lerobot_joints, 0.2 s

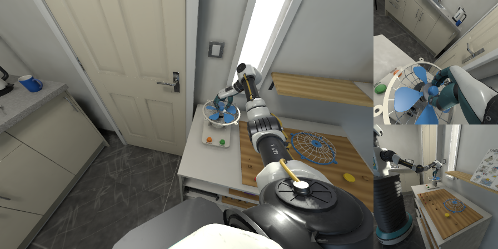R joints 47 42 56 66 -98 -70, 520 -493 186, 0 0 -100, 57 82 0, 29, tips 15 25 124, 24 69 125, 7 69 126, -10 40 66, -21 39 60. Torso joints 385. Base. Head -26 47. Camera 73 -40 705, 60 -30 -74, -44 -90 1
{"j1.pos": 47.2, "j2.pos": 42.1, "j3.pos": 56.3, "j4.pos": 65.7, "j5.pos": -97.6, "j6.pos": -69.7, "grip.pos": 30, "thumb_x.pos": 15.2, "thumb_y.pos": 24.6, "thumb_z.pos": 124.2, "index_x.pos": 24.0, "index_y.pos": 68.9, "index_z.pos": 125.5, "middle_x.pos": 6.7, "middle_y.pos": 68.8, "middle_z.pos": 125.6, "ring_x.pos": -9.7, "ring_y.pos": 40.0, "ring_z.pos": 65.9, "little_x.pos": -21.0, "little_y.pos": 39.2, "little_z.pos": 59.7, "t1.pos": 384.5, "forward.pos": 0.0, "left.pos": 0.0, "turn_left.pos": 0.0, "pan.pos": -26.1, "tilt.pos": 47.1}

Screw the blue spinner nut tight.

{"j1.pos": 47.0, "j2.pos": 42.1, "j3.pos": 56.6, "j4.pos": 65.5, "j5.pos": -97.4, "j6.pos": -69.4, "grip.pos": 22, "thumb_x.pos": 15.2, "thumb_y.pos": 28.6, "thumb_z.pos": 124.2, "index_x.pos": 24.0, "index_y.pos": 63.9, "index_z.pos": 125.5, "middle_x.pos": 6.7, "middle_y.pos": 62.8, "middle_z.pos": 125.6, "ring_x.pos": -9.8, "ring_y.pos": 39.9, "ring_z.pos": 65.8, "little_x.pos": -21.7, "little_y.pos": 39.3, "little_z.pos": 59.2, "t1.pos": 384.5, "forward.pos": 0.0, "left.pos": 0.1, "turn_left.pos": 0.0, "pan.pos": -26.1, "tilt.pos": 47.1}
